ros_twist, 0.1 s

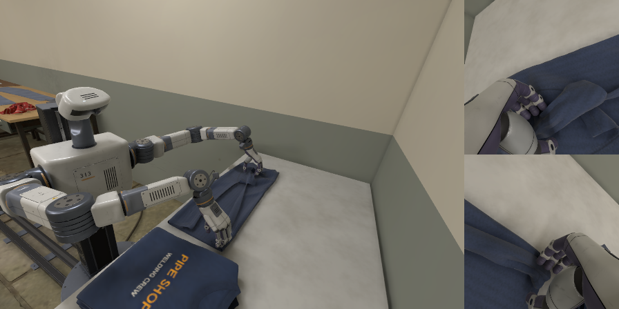R 595 153 39, -14 -2 -99, 98 14 -14, 44, tips 15 17 124, 21 76 125, 4 77 125, -13 77 122, -28 79 110. L 456 619 44, -16 -8 -98, -88 -44 18, 43, tips 15 -17 124, 21 -76 125, 4 -76 125, -13 -77 122, -28 -79 109. Base. Camera 927 -287 615, -50 75 -42, 81 59 8

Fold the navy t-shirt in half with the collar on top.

right_twist: {linear: {x: -0.001, y: -0.001, z: -0.011}, angular: {x: -0.08, y: 0.23, z: 0.00}}
right_gripper: {position: 0.044}
right_thumb: {thumb_x: 0.000, thumb_y: 0.000, thumb_z: 0.000}
right_index: {index_x: 0.000, index_y: 0.000, index_z: 0.000}
right_middle: {middle_x: 0.000, middle_y: 0.000, middle_z: 0.000}
right_ring: {ring_x: 0.000, ring_y: 0.000, ring_z: 0.000}
right_little: {little_x: 0.000, little_y: 0.000, little_z: 0.000}
left_twist: {linear: {x: -0.010, y: 0.004, z: -0.010}, angular: {x: -0.07, y: 0.23, z: -0.18}}
left_gripper: {position: 0.044}
left_thumb: {thumb_x: 0.000, thumb_y: 0.000, thumb_z: 0.000}
left_index: {index_x: 0.000, index_y: 0.000, index_z: 0.000}
left_middle: {middle_x: 0.000, middle_y: 0.000, middle_z: 0.000}
left_ring: {ring_x: 0.000, ring_y: 0.000, ring_z: 0.000}
left_little: {little_x: 0.000, little_y: 0.000, little_z: 0.000}
cmd_vel: {linear: {x: 0.000, y: 0.000}, angular: {z: 0.00}}
